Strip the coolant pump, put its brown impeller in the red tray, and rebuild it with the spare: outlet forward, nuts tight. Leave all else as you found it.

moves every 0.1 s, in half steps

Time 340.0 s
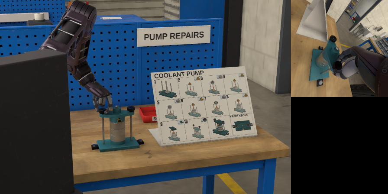C518 R457640654501600500593499464022t512522604i520557605m505557605r491536547l482535543e446547618

R497498499501484502500t500497500i501502500m501502500
R500498500500426500500t500495500i500503500m500503500
R500498500500392500500t500497500
R499498498500384500500e517462468
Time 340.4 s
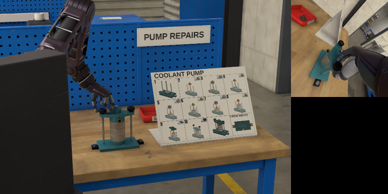C518 R457640655500600500599500512030t512517604i520560605m505560606r492536547l482535543e445542616

R499498498500384500500i500501500m500502500r500500501l500499503e538470464
R499498498500384500500r500498505
R496500497500382500500i500501500r500499504l500499505
R496500497501384502500t501500500
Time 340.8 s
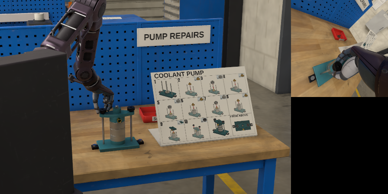C518 R457640655500600500557500582032t512517604i520561605m505562606r492534551l482533547e454537607

R499500498501384502500r500500502
R499500498500386500500t501502500i499498500m500497499r500499504l501499503
R499500498500384500500t500505500i500495500m500494499
R499500498500384500500m500495500
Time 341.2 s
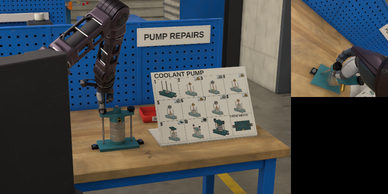C518 R457640654500600499478501598026t513519604i520558605m505558605r492533555l482532550e472542595

R502500499502384499500t500500501i500501500m500501500
R502500499502388499500t500506499i499499500m500498499l500501499
R500500500500452500500t501515496i499494498m500494497r500500498l500500498
R496498502498540501500t502521493i499490497m500490496
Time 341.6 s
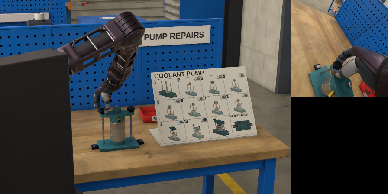C518 R457641654500600500433500574023t513522604i520558605m505558604r492533554l482533549e484553590

R496498500500598500500t501519494i499490497r500500497l501500498
R496496500502616499500t502521493i498489497m499490497l501501498
R496496502500618500500r500500498e411442554
R496498502500616500500r500500498l500500498
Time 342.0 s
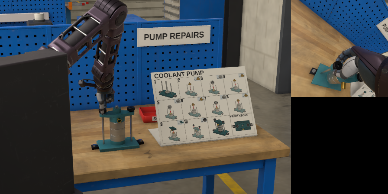C518 R457641654500600500497500600022t512522604i520556605m505557604r492533552l483533547e471541596

R498498501502616499500r500500498l500500498e397470566
R498498501502616499500e417490557
R499498503502618499500r500500498l500500498
R500498500500618500500
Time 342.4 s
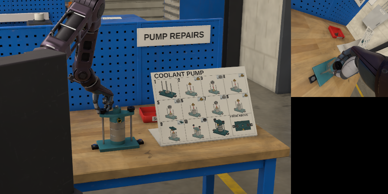C518 R457641654500600500572500569022t511521604i520556605m504556604r492533550l482533545e454538608

R500498500500616500500
R498498501500616500500
R497498499500612500500t504522493i499491498r500501499l500501499e484540533
R497498499501608502500t504520494i499492498m501492497e486540530
